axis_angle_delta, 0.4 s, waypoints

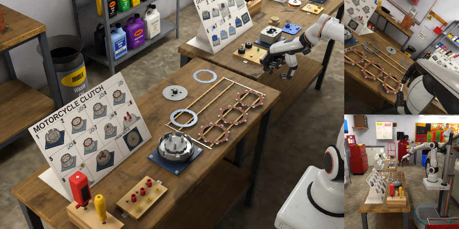R 462 -317 175, 1 3 -100, 100 1 1, 15, tips 24 41 155, 24 92 156, 9 62 105, -14 57 93, -30 56 84. Base. Camera -9 1026 1108, 46 -61 -65, -80 -61 0

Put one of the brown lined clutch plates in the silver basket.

position: 4.4 0.3 -13.4; rotation: -0.47 0.10 0.88 3.9; gripper: 1.5; thumb: 0.0 -0.1 0.0; index: 0.0 -0.1 0.0; middle: 0.0 0.0 0.0; ring: 0.0 0.0 0.1; little: 0.0 0.0 0.0
base: 0.0 0.0 0.0
